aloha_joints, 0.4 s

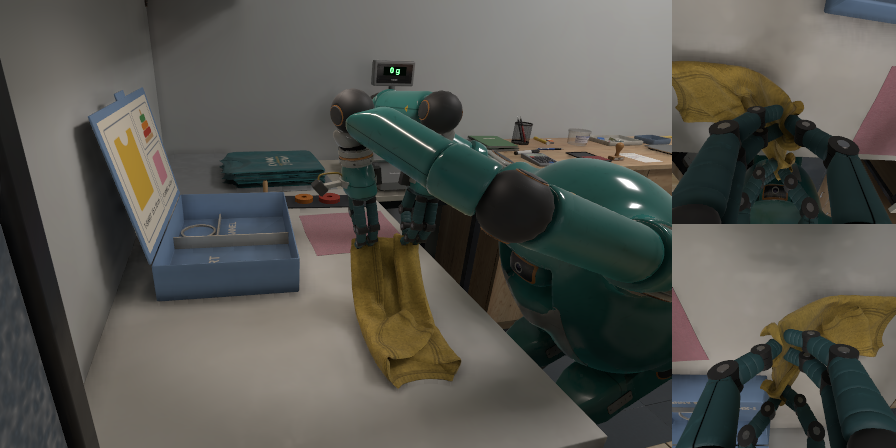R joints 150 50 -73 107 111 -97 2, 437 -5 898, 13 0 -99, 0 100 0, 0, tips 0 -10 145, 12 7 145, -12 6 147. L joints 146 38 -76 69 -65 107 -22, 529 -11 899, -14 0 -99, 0 -100 0, 0, tips 0 9 145, 12 -8 146, -12 -7 147. Torso joints 224. Base. Camera 777 671 1243, -25 -88 -40, -97 26 4
[2.540, 0.662, -1.319, 1.206, -1.134, 1.866, -0.388, 0.00, 0.000, 0.009, 0.145, 0.012, -0.008, 0.146, -0.012, -0.007, 0.147, 2.609, 0.864, -1.274, 1.867, 1.946, -1.700, 0.038, 0.00, 0.000, -0.010, 0.145, 0.012, 0.007, 0.145, -0.012, 0.006, 0.147, 0.224, 0.000, 0.000, 0.000]

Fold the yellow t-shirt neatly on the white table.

[2.532, 0.694, -1.316, 1.240, -1.134, 1.865, -0.386, 0.00, 0.000, -0.023, 0.125, 0.012, 0.015, 0.134, -0.012, 0.019, 0.132, 2.613, 0.830, -1.279, 1.842, 1.936, -1.699, 0.045, 0.00, 0.000, 0.022, 0.125, 0.012, -0.013, 0.134, -0.012, -0.020, 0.132, 0.224, 0.000, 0.000, 0.000]
